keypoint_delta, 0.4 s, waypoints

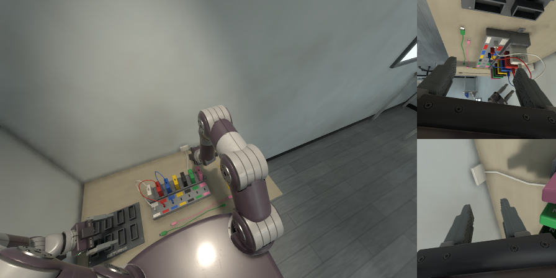R -95 741 534, -40 70 59, 21 69 -69, 46. L -397 718 139, 55 73 40, -47 -13 88, 94. Base. Camera 910, 0 75 66, 100 0 0

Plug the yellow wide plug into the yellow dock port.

R552518583468505473542493537 L500500500 B500500500
